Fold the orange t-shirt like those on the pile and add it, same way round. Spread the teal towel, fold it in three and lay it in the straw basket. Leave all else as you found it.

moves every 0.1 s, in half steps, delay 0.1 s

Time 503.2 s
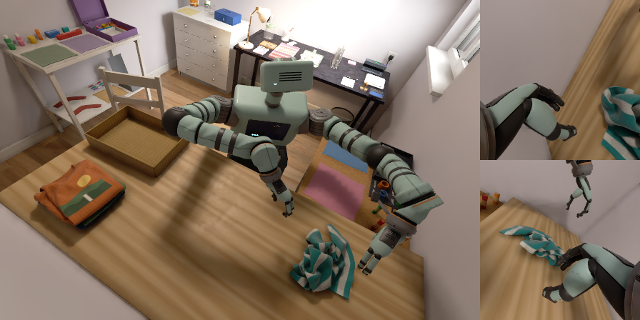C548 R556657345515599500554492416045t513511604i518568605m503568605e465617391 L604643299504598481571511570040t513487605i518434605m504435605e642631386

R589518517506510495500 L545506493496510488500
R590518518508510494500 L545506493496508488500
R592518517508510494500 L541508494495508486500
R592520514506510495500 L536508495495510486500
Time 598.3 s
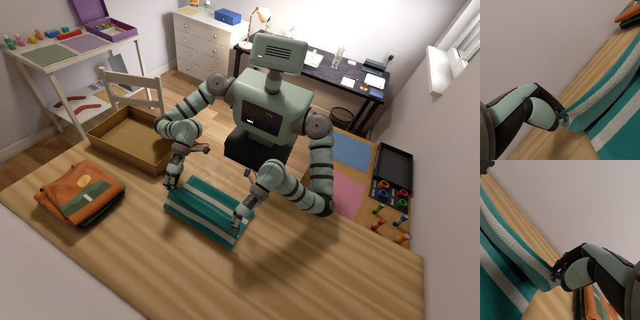C548 R463668364489595471467469411000t514536602i519548605m503549605e436673447 L519668332483595475556530577000t512464602i514450605m503453604e601676361

hold
hold
hold
hold
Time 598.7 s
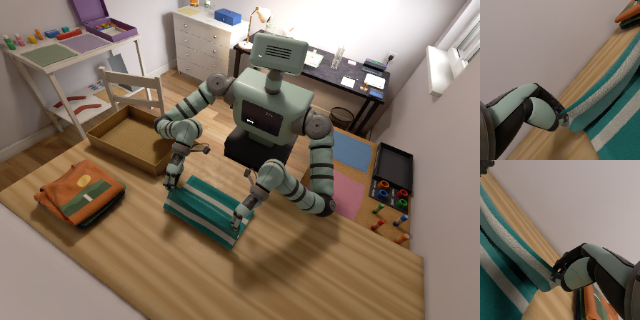C548 R463668364489595471467470411000t514536602i519548605m503549605e436673446 L519668332483595476556530577000t512464602i514450605m503453604e601676361

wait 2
L501496502
R501498502
L501498502
R501498502e502496506 Le502496506
Re504492512 Le506492511
R502498503e507490515 L501498504e508488514
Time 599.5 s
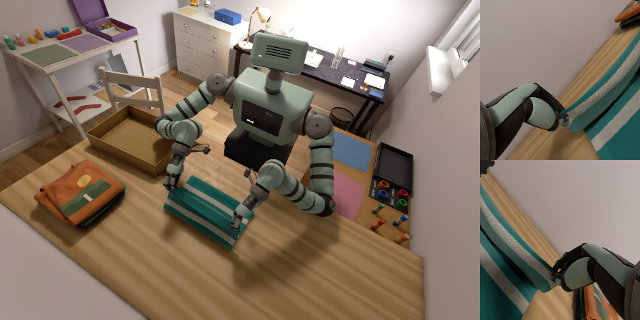C548 R463668363489595472467470411000t514536602i519548605m503549605e437673447 L519668331483595476556530577000t512464602i514450605m503453604e601675361

Re505488516 Le509488515
Re506484518 Le511484517
Re509480521 Le512480519
R501500502e508476524 L501500502e513476520
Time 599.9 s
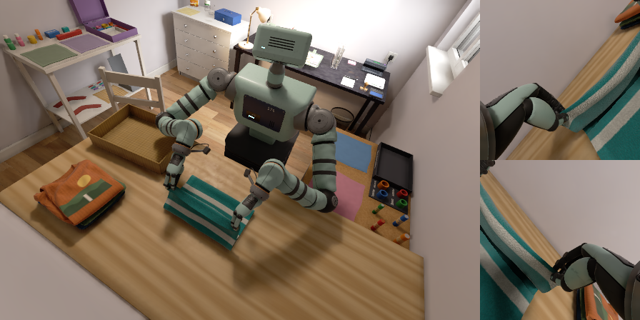C548 R463668363489595471467469411000t514536602i519548605m503549605e438670450 L519668332482595476556530577000t512464602i514450605m503453604e603672364

Re508474524 Le514474522
Re510474523 Le513472520
Re510472523 Le512472521
Re510470520 Le510470520
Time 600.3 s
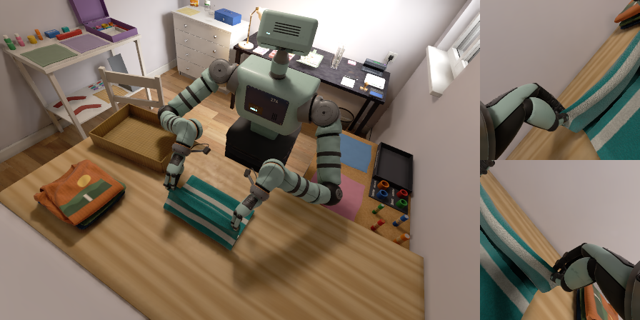C548 R463668364489595471467469411000t514536602i519548605m503549605e440664455 L519668332482595475556530577000t512464602i514450605m503453604e606666369

Re510470520 L501498502e509470518
Re509470518 Le509470518
Re511470517 Le508470517
Re509470515 Le506470518
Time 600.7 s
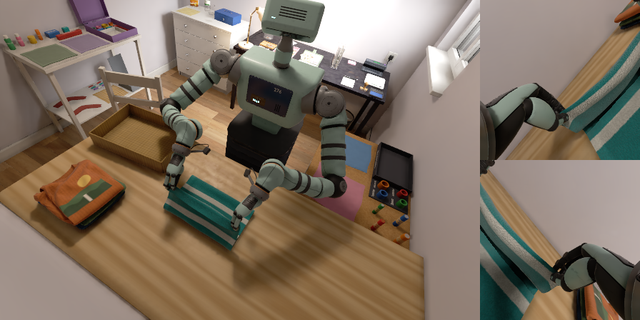C548 R463668363489595471467470411000t514536602i519548605m503549605e443656461 L519668332482595476556530577000t512464602i514450605m503453604e609658374

R500496503e509468515 L501496502e505468516
Re510470513 Le504468515
R501496502e507474509 Le504474512
Re506478508 Le502480509
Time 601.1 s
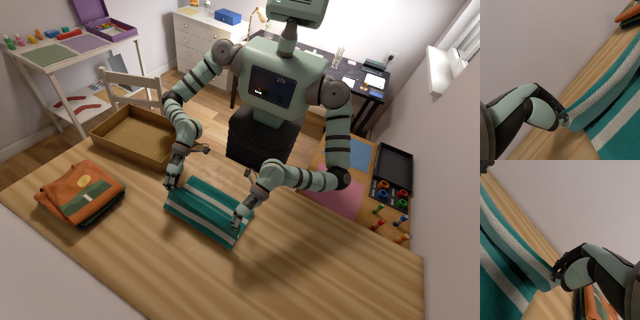C548 R463668364489595471467470411000t514536602i519548605m503549605e444650463 L519668332483595476556530577000t512464602i514450605m503453604e610652377

Re505484506 Le501482507
L501494502
R502494503e502490503 Le500492503
hold
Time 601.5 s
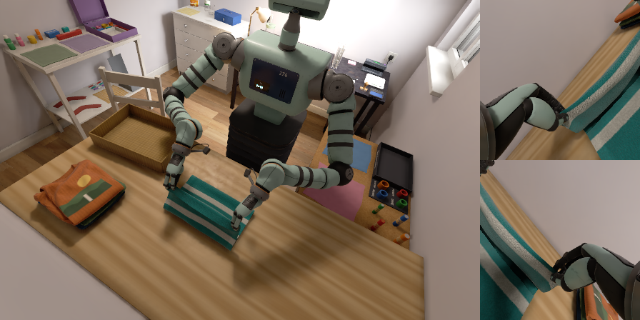C548 R463668364489595472467470410000t514536602i519548605m503549605e446646465 L519669332483595476556530577000t512464602i514450605m503453604e611648379

hold
hold
hold
hold
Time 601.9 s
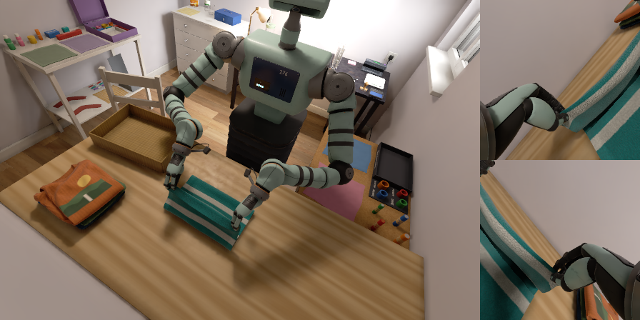C548 R463668364489595471467470411000t514536602i519548605m503549605e446646465 L519668332483595476556530577000t512464602i514450605m503453604e611648379

hold
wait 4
R505498509498500501500 L505498509498500501500
R508502517496500501500 L508500517497500502500
R514506525496500501500 L512504526495500504500
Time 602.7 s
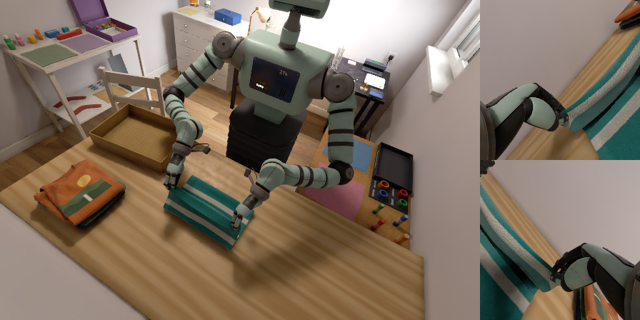C548 R463668364489595471467469411000t514536602i519548605m503549605e446646465 L519669332482595475556530577000t512464602i514450605m503453604e611649379

R516508531494500502500 L516506531495500504500
R519510534494500502500 L517508532495500504500
R517510532494500502500 L517512532495500504500
R516512531494500502500 L516514531495500504500
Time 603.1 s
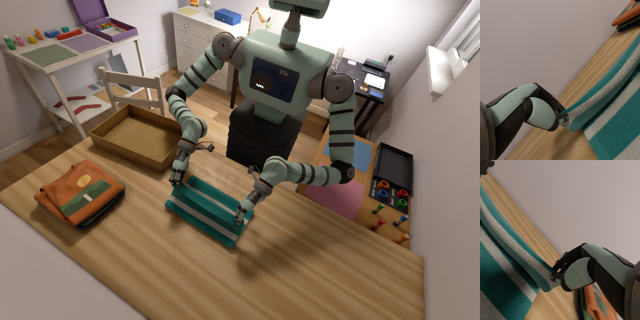C548 R467671370488594467468465412000t514536602i519548605m503549605e447650471 L522670338480594472555535576000t512463602i514450605m503453604e616652384

R515514529496500501500 L515514529495502504500
R515516529 L515516529
R516518528498500501500 L514516527498500501500e519508518
R515520526497500502500 L514518527e518508519
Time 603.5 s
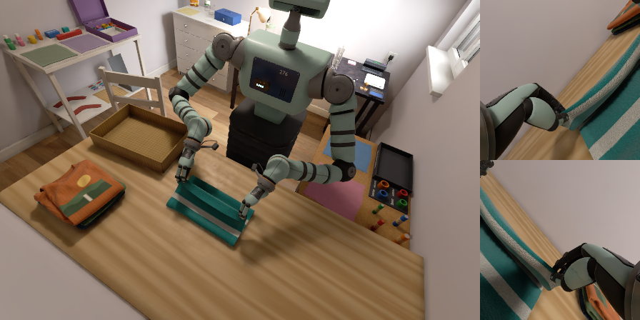C548 R470674376487592464468462413000t514536602i519548605m503549605e448654478 L526674344477592469555538574000t512463602i514450605m503453604e621656389

R515520526 L515520526498500501500e517512522
R511518524497500500500 L513520523497500502500e515512519
R510516520 L510516520e512508516
R509512515 L507512515
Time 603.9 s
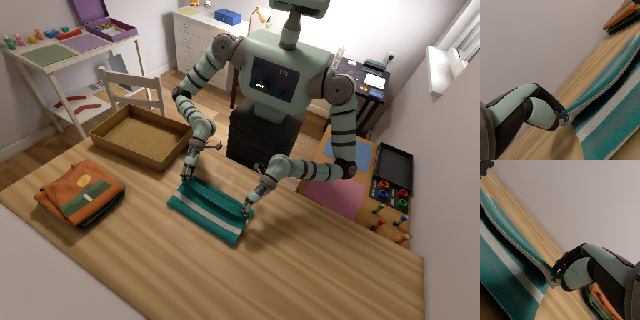C548 R473679382486592462468460414000t514536602i519548605m503549605e450657484 L528679350476592468554540574000t512463602i514450605m503453604e625658394

R506508511498500501500 L506508511
R502504506
hold
L500498503
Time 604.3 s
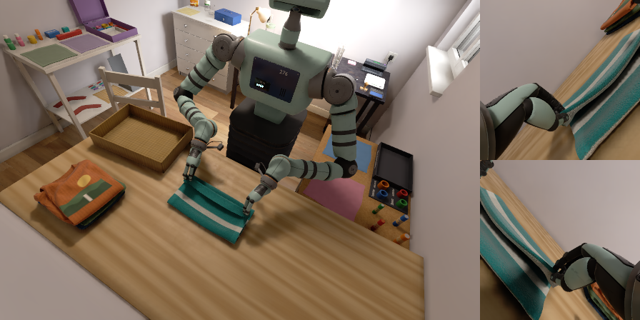C548 R474682384486591461469459414000t514536602i519548605m503549605e451658486 L530682352476591468554540574000t512463602i514450605m503453604e626659396

R501496502
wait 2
Rt501516493i498487495m501493497 Lt503484492i503515494m501505498
R501496502502500499500t500505498i498494498m500497499 Lt502495498i503508497m501501500
Rt499490501i498505500m500505500 Lt500510502i502497500m501493501
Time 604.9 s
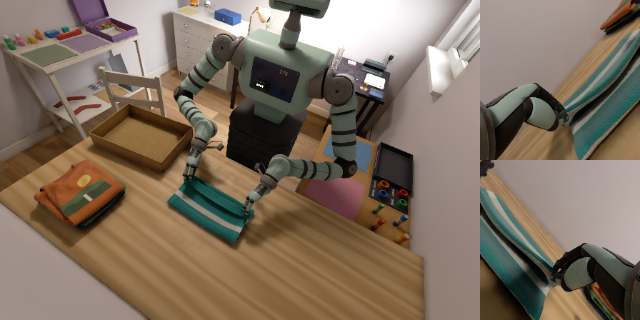C548 R474682384486591462469459414000t514536602i519548605m504549605e451658486 L529682352476591468554540574000t513464602i515450605m503453604e626659396

Rt499492502i499503501m500502501 Lt499509502i502498500m500496501
R500498503t499487502i499508501m500507501 L502496503502500499500t499514502i502494500m500491501
R500498503502500499500t499492502i500505501m500504501 Lt499509501i501495501m500495501
Rt500492501i500506500m500506500 Lt500507500i500495500m500494500
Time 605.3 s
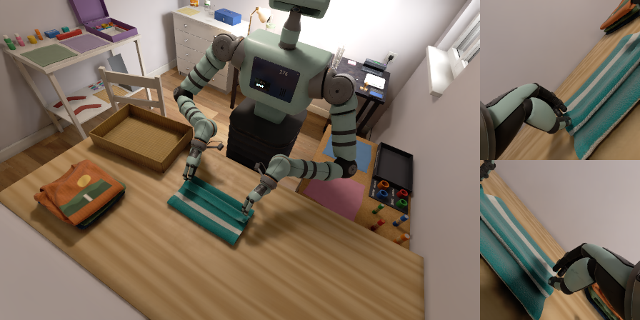C548 R474682384486592462468460414013t513527604i518553606m503553605e451658486 L530682352476592468554540574012t513472604i518448605m503448605e626659396

Rt500497500 L501498502500500497500t500502500m500498500
R502496503503500500500t500496500i500504500m500504500 Lt500505500i500495500m500495500
Rt500499500i500502500m500502500 Lt500502500i500497500m500497500
Rt500496500i500504500m500504500 Lt500506500i500495500m500495500
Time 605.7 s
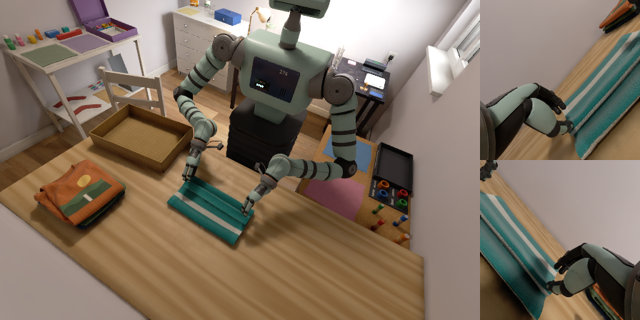C548 R474682384487592464468461413025t513521605i518558606m503558606e451658485 L530682352477592469555539574024t513479604i518442605m503442605e626659395

Rt500491500i500508500m500508500e495494496 L501496502503500500500t500510500i500491500m500491500
Rt500486500i500513500m500513500 Lt500515500i500486500m500486500
Rt500486500i500513500m500513500 Lt500513500i500487500m500487500
hold
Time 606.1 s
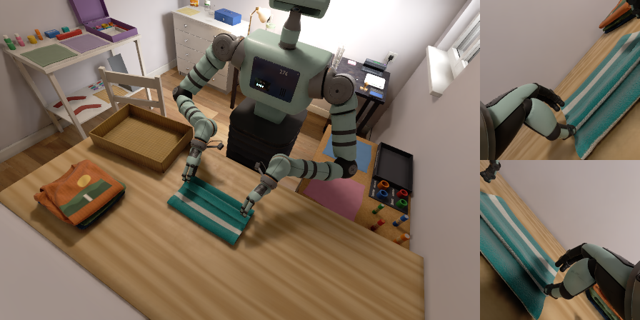C548 R474682384487592464468462413041t512513605i518566606m503566606e451657485 L530682352477593470555538575043t512488605i518433605m503433605e626659395

hold
R503492500508500497500 L498490504505498496500
R506484498515500493500 L494484505511498491500
R508478494521500491500 L491480505517498486500
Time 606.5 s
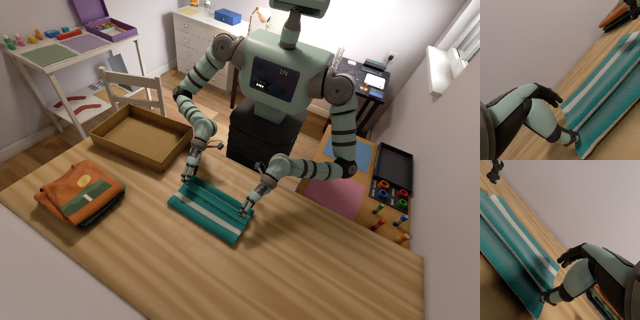C548 R475681384489594468468466412059t512503605i518575606m503575606e450657483 L530681353480594472555534576060t512497605i518425605m503424605e623659394

R511478491527500492500 L488478504524498482500
R511482491530500489500 L486480505526500482500
R511486489531500488500 L486486505526500482500e452488471
R510492487530500489500 L487490503526498482500
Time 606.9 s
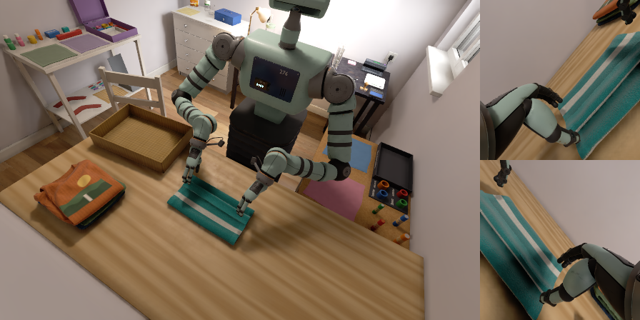C548 R477678382496599488466487407059t512503605i518575606m503575606e452655471 L527677354492599490557513581060t512497605i518424605m503424605e613657389

R507496487530500489500 L486496498526498482500
R505498484530500489500 L484500495526498482500
R504500479530500489500 L481500492525498480500
R502504480527500489500 L480502490522500483500
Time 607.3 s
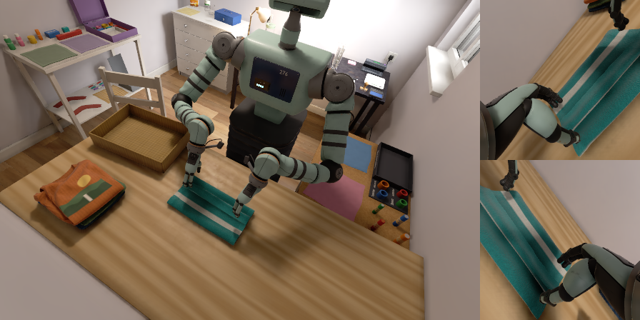C548 R479678379504599511466512407059t512503605i518575606m503575606e455652459 L524678354507599511556487582060t512497605i518424605m503424605e601654384

R501504482521500491500 L481504489520500487500
R502504486516500495500 L487504493515498491500
R501502492512500496500 L492504496509498493500
R502500499
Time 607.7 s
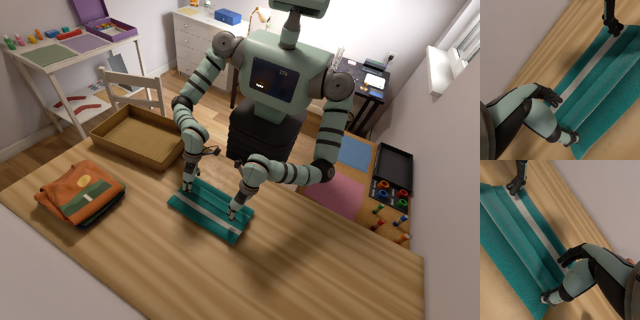C548 R479679376510596527467529410059t512503605i518575606m503575606e457648452 L520679352516596525553471579060t512497605i518424605m503424605e594650381

hold
hold
hold
hold
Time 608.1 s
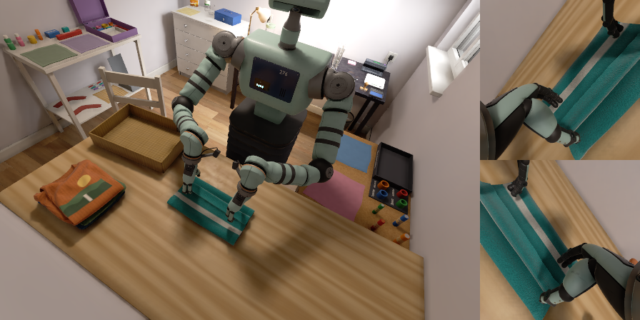C548 R479679376511595528467530411059t512503605i518575606m503575606e457648452 L520679352517595525553469579060t512497605i518424605m503424605e593650381

hold
R500498500 L500498500
R499498498 L500498500
L500498500
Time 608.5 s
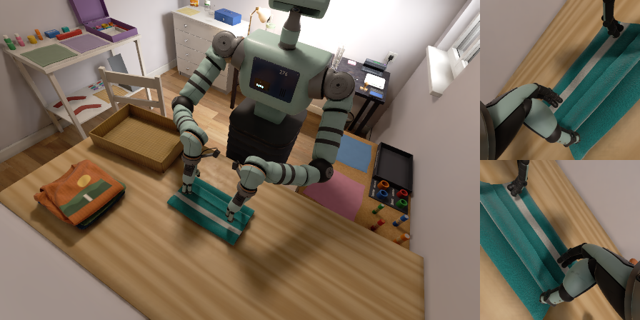C548 R479680375511595528467530411059t512503605i518575606m503575606e457648452 L520680351517595525553469579060t512497605i518424605m503424605e593650381

hold
hold
R502502503 L500502503
R502510503 L500508503
R504516502 L498516504
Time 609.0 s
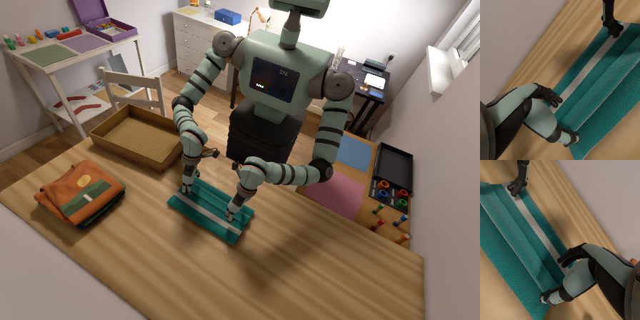C548 R479680375511595528467530411059t512503605i518575606m503575606e457648452 L520680351517595525553469579060t512497605i518424605m503424605e593650381

R505520504 L496522505
R507520502 L496520505
R504518502 L498516504
R504512502 L499512506
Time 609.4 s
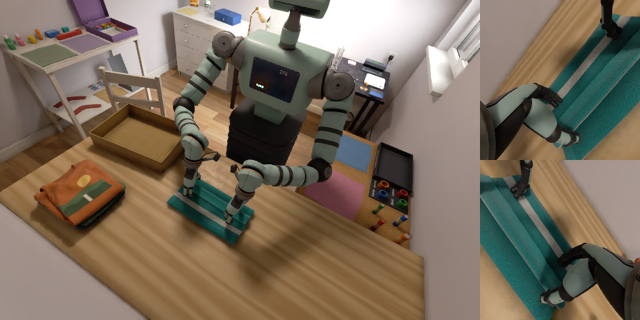C548 R479685375511595528467530411059t512503605i518575606m503575606e458650453 L519685352517595525553469579060t512497605i518424605m503424605e593651382

R502506503 L499508506
R502502503
hold
hold
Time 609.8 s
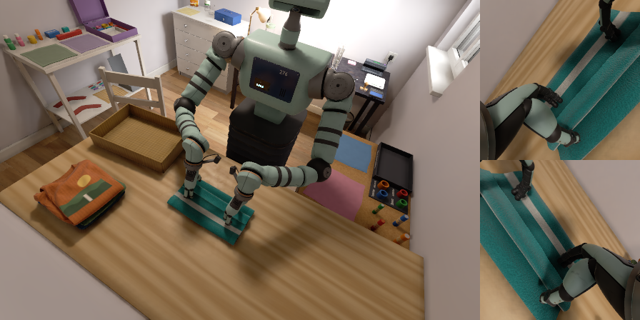C548 R480687375511595528467530411059t512503605i518575606m503575606e459651454 L519687352517595525553470579060t512497605i518424605m503424605e593652383

hold
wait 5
R505496506 L503496508
R507496512 L505496514
R509496518 L509498518
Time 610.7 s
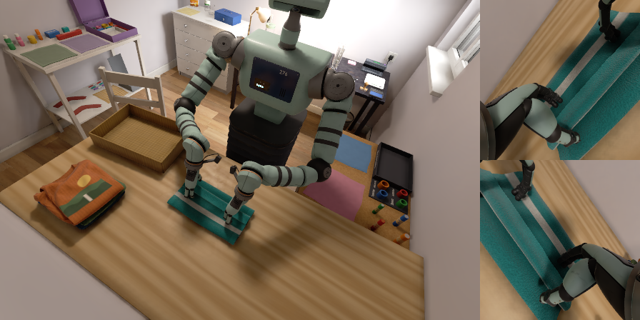C548 R480687376511595528467530410059t512503605i518575606m503575606e459651454 L519687353517595525553470579060t512497605i518424605m503424605e593652383

R511498524 L513498523
R512498526 L514496525
R514496525 L513496523
R513496523 L513498523
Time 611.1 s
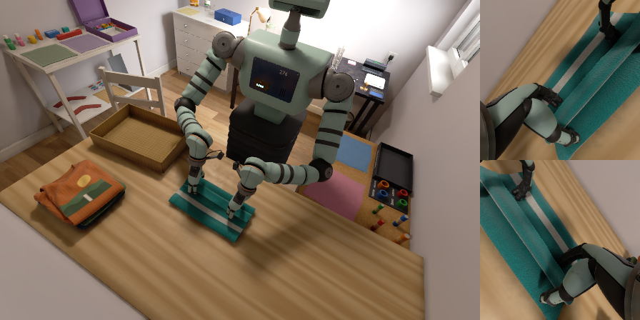C548 R483687381511595528467530410060t512503605i518575606m503575606e459653458 L522687358517595525553470579060t512497605i518424605m503424605e597655386

R512496521 L513498523
R513496523 L513496523
R513496523 L513494523
R511492524 L513490523
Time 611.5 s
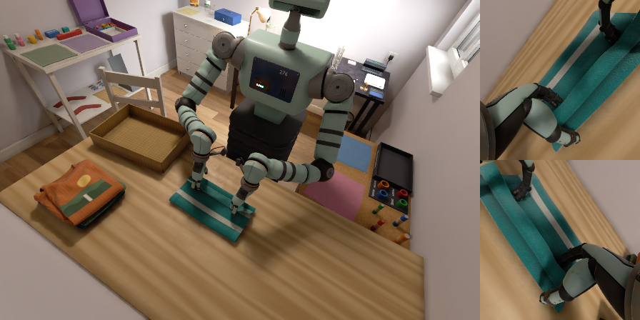C548 R486687385511595528467530410060t512503605i518575606m503575606e459655460 L524687362517595525553470579060t512497605i518424605m503424605e599656387

R511490524 L511490524
R513490523 L511490524
R513490523 L512490521
R513492523 L513492523
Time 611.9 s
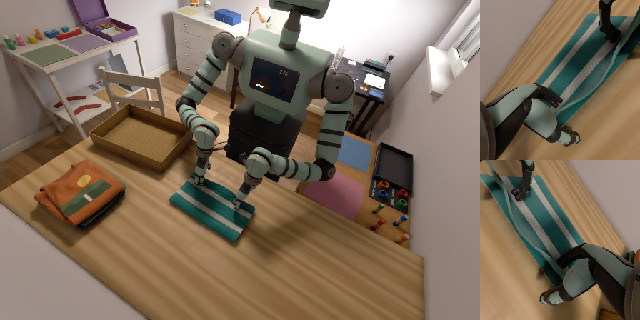C548 R488685390511595528467530410060t512503605i518575606m503575606e458656463 L527685367517595525553470579060t512497605i518424605m503424605e601658389

R513492523 L514492525
R513492523 L513492523
R510490520 L510490520
R508486517 L508486517
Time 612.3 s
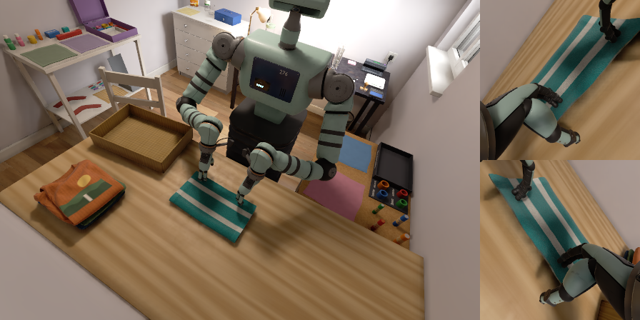C548 R491684395511595528467530410060t512503605i518575606m503575606e458657466 L529684372517595525553470579060t512497605i518424605m503424605e604659391

R507482515 L507482515
R507478512 L506480511
R505478509 L505478509
R504482505 L503482508
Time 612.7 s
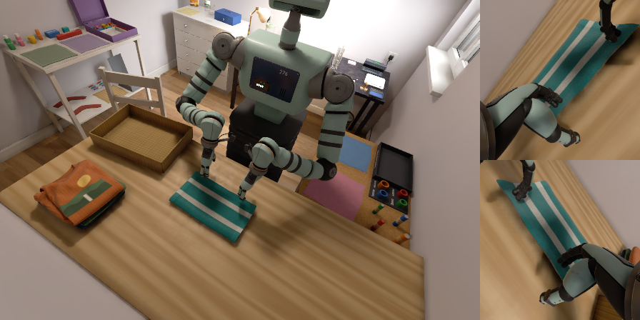C548 R492680398511595528467530410060t512503605i518575606m503575606e458657466 L531680375517595525553470579060t512497605i518424605m503424605e604660391

R502486503 L504486505
R502490503
L501496502
hold
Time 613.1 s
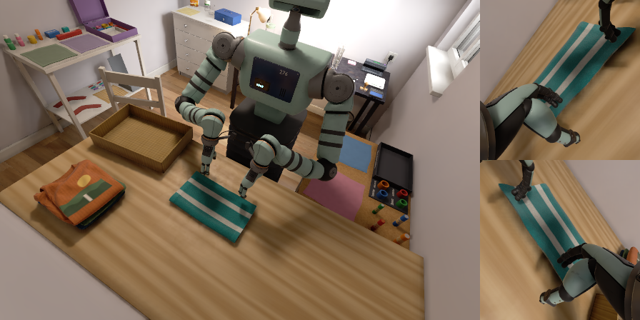C548 R492678398511595528467530410060t512503605i518575606m503575606e457656465 L531678375517595525553470579060t512497605i518424605m503424605e604659390

hold
R494498502495502504500 L504496495495500504500
R486498501489504506500 L509498485491500507500
R479500499482504509500t500503500i500499500m500498500 L514500479483500511500
R473504498477506510500t500500499m500500499 L515502473478500514500i500501500m500501500
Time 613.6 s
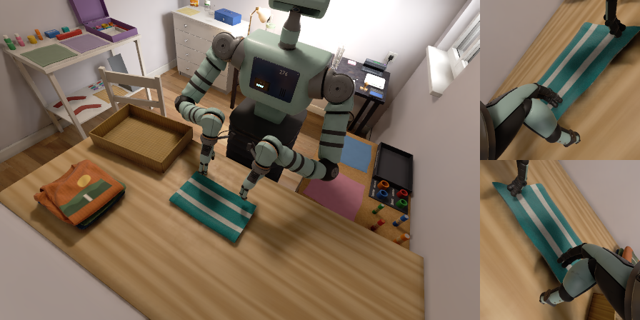C548 R490678398509597523465524410059t512503605i518575606m503575606e457657467 L532679373514597520554476580060t512497605i518424605m503424605e606659391

R474508500475508510500t500503500i500498500m500498500 L515508473477498516500
R477510500473508511500t501507500i500495500m500497500 L513510477477498516500t500499500
R480512498474508512500t500499500i500501500m500501500 L509512483477498516500
R486514498476508511500t500498500i500502500 L506512488478500514500
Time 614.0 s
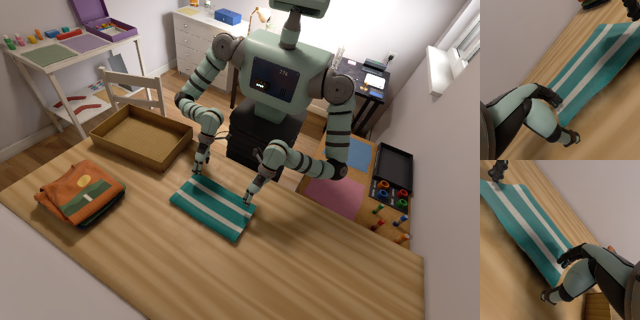C548 R483681396500600501458501409052t513508605i518572606m503573605e454659477 L534681366500600501555499584059t512496604i518425605m503425605e618660394

R492516499481506508500m500502500 L504514492481500512500
R493516498485504507500 L501518494486498508500
R496520498491502505500 L499522496492500506500
R498524497494500502500 L499524496495500504500
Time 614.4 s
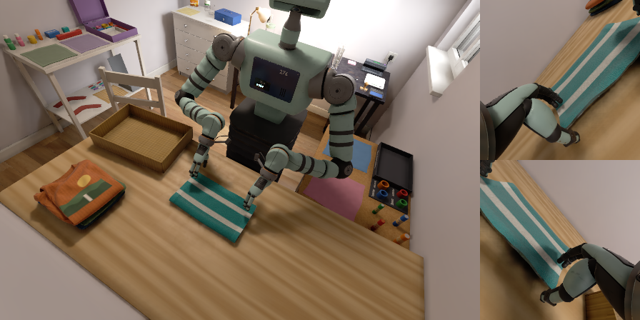C548 R482685395495599490455488412058t513504605i518575606m503575605e453659481 L534685364494599490554511583058t512496604i518425605m503425605e622660395

R499526498497500502500 L499526498497500502500
R500524500497500502500 L500524500497500502500
R501518502 L501518502
R501512502 L501512502498500501500
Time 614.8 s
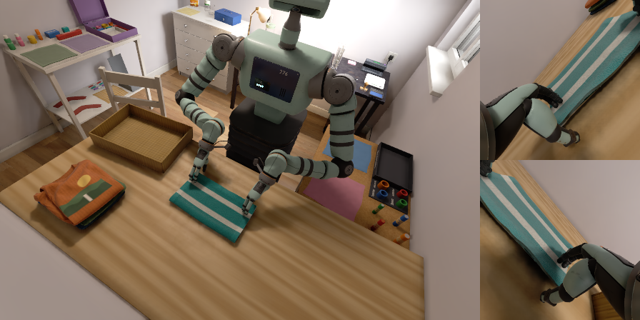C548 R481691394493599487455485412058t513504605i518575606m503575605e454659483 L534691363492599488554514583058t512496604i518425605m503425605e624661397

hold
L501500502
hold
hold
R500502500498500501500i500501500e494496499 L500500500t500498500i500502500m500501500
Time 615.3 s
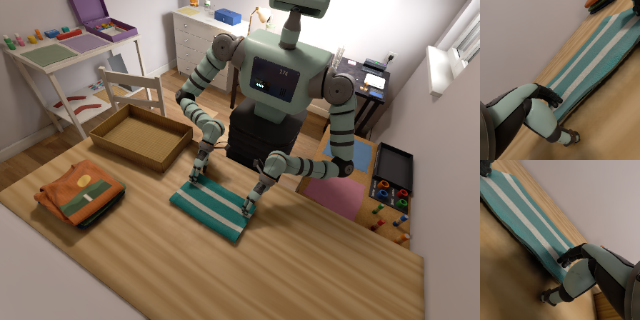C548 R481692394493599487455485412058t512504605i518575606m503575605e454660483 L534692363492599487554515583058t512496604i518425605m503425605e624661397

R499502498t500506500i500497500m500498500 L499500498498500501500t501491500i500506500m500503500
R499502498498500501500t501516499i500491500m500495499 Lt501482499i500511500m500506500
R498502497t501518499i500490500m500494500 L499502498498500501500t501480498i500513499m500507499
R498502497497500500500t502524496i500485499m500491499 L498500497497500502500t501476495i499517497m500511498
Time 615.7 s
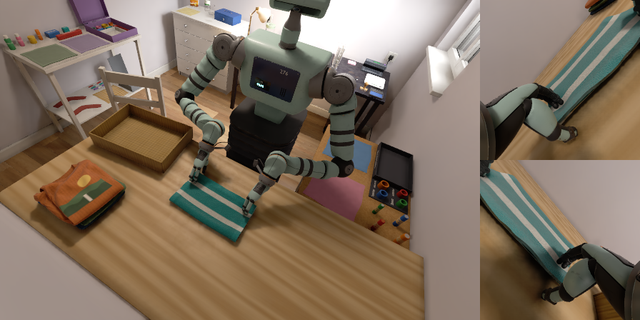C548 R481692394493599486455484412048t513511604i518571606m503572605e453659483 L534692363491599487554516583043t513485604i518431605m503429605e624661397

R499500498496500501500t501520496i500485498m500489499 Lt499506500i500500501m500502500
R500500500t499491501i500500499m500498501 L500500500498500501500t499512502i500496501m500500501
R501500502498500501500t499486502i500503500m500499501 Lt499514503m500500502
R500500500498500501500t499483502i500506500 L500498497498500501500t500505501
